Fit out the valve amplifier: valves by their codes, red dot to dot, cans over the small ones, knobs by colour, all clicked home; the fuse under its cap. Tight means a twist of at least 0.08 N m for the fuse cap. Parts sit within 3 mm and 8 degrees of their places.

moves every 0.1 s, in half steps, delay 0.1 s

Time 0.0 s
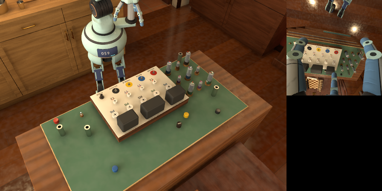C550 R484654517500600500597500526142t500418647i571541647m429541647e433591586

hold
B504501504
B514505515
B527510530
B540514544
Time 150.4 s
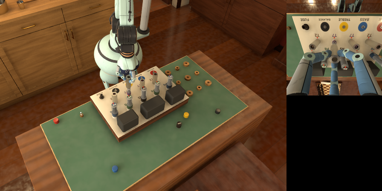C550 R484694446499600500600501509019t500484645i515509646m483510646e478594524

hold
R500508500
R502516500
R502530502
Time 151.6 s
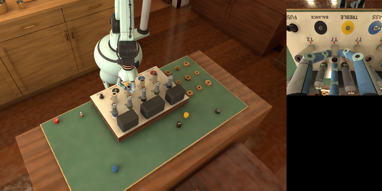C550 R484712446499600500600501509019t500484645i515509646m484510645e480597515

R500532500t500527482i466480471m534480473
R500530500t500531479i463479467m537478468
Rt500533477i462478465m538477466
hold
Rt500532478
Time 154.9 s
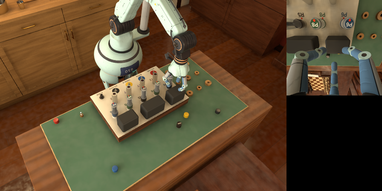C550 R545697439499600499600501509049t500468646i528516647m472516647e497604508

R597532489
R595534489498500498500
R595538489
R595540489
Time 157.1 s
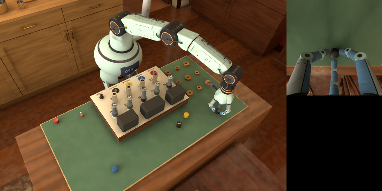C550 R604736432502600497600499509028t500478646i519511647m481511647e538660489

Rt500515493i481489489m519489489
Rt500520490i475486484m525486484
hold
hold
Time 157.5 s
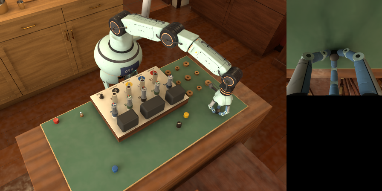C550 R604738432502600497600499509020t500481645i515508645m485509645e538661489

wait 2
R500494500
R500474500
R498448500
R488422503
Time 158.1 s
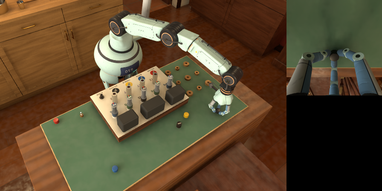C550 R604736432502600497600499509020t500482645i515508645m485509645e538660489

R476406506
R457406511
R439418517
R421436520
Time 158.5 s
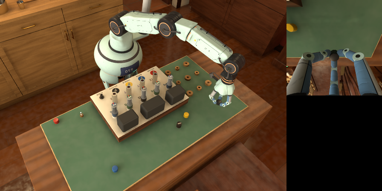C550 R599717433502600497600498509020t500482645i515508645m485509645e533645492

R407452523
R402462524
R403470523
R399472522
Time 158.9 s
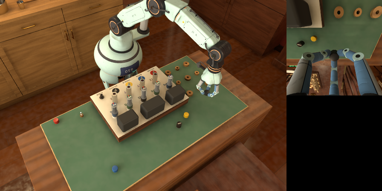C550 R580706438502600497600498509020t500482645i515508645m485509645e518622498

R399476522
R397478522
R395480520
R395482518
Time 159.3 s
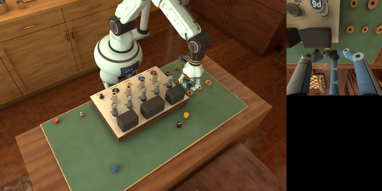C550 R558700443502600497600498509020t500482645i515508645m485509645e504608507

R397486516
R397488516
R397490516
R395494516
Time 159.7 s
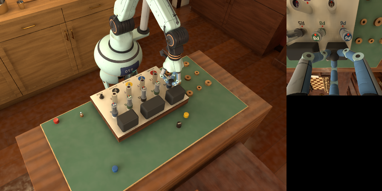C550 R535697447502600497600498509020t500482645i515508645m485509645e491599516

R395496514
R395500512
R394502510
R396506508
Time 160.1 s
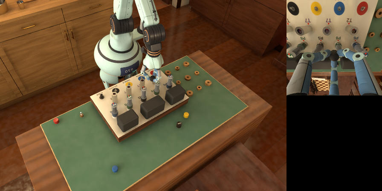C550 R511696450502600497600498509020t500482645i515508645m485509645e482595524

R394510508
R392512508
R396516508
R398528506
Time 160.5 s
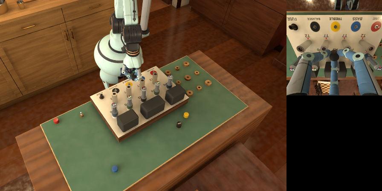C550 R488698452502600497600498509020t500482645i515508645m485509645e478593529

R406542505
R430560503
R452572502
R476560500
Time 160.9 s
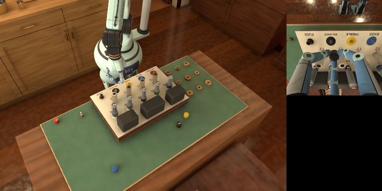C550 R468707454502600497600498509020t500482645i515508645m485509645e476594525

R492538501
R498518500
hold
hold
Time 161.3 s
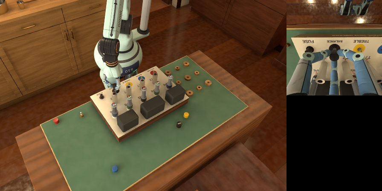C550 R465717454502600497600499509020t500482645i515508645m485509645e475596518

Ri476488484m524488485
hold
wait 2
R502508500
R504516500
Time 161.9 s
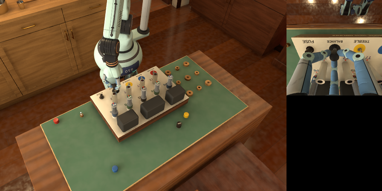C550 R465717453501600497600499509020t500482645i515509645m485509645e475596518

R502522500
R500520500
R500512500
hold
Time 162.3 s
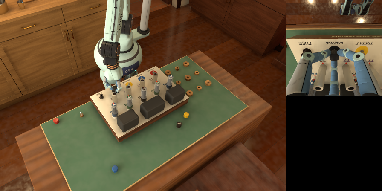C550 R465721453501600497600499509020t500482645i515509645m485509645e475597516

hold
hold
R500504500t500527483i466482473m533482473
R500508500t500531479i462479466m538479466
R500516500t500531478i462479464m538479465
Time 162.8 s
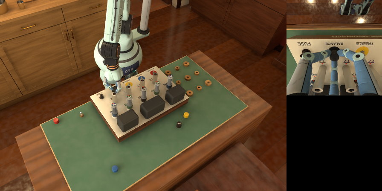C550 R465722454502600497600499509019t500483645i515509645m485509645e475597515

R500524500t500531479
R500524500t500530480
R500528500t500530480i463478466m537477466
hold
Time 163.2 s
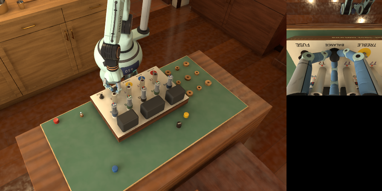C550 R465724453502600496600499509018t500484644i515509644m485509644e475598513

R502526500
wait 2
R500508500
R500494500
R500494500
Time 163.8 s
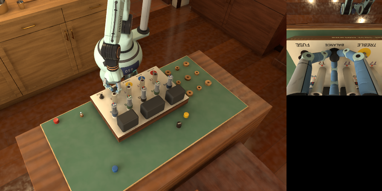C550 R465723454501600497600499509018t500483644i514508644m485509644e475598514

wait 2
R500498500t500517491i478488486m522487486
R500500500t500501500i499500500m501500500
Rt500498500i501501500m498501500
Rt500496500i503501500m497502500
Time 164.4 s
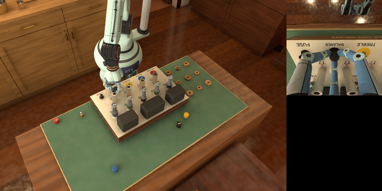C550 R465723453501600497600499509022t500482645i516509645m484510646e475597514

Rt500489500i509505500m491505500
R500498500t500487501i512507501m489506501
R500476500t500491501i509506501m492504501
R496450496
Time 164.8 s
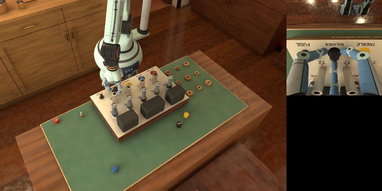C550 R465722454502600497600499509043t500470645i525514646m475515646e475597514

R477434486t500499501i501501501
R456432473
R433460461
R416492452502500502500
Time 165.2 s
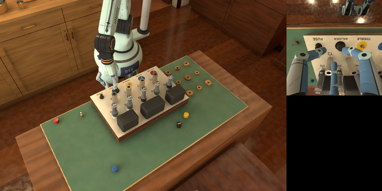C550 R459709449502600497600499509048t500468646i528516647m473516646e474595520

R410514447
R410522447
R410524449500500502500
R410524449
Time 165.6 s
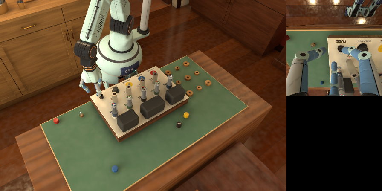C550 R439711438501600498600499509048t500468647i528516647m473516646e467600508

R410522449500500502500
R410524449
R412524449
R412522449
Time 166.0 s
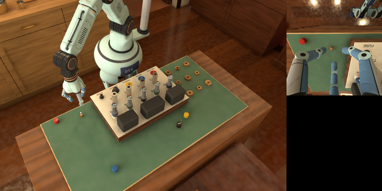C550 R419716427501600499600499509048t500468647i528516647m473516646e456609495

R412524451500500502500
R412528451
R420534454
R435540461
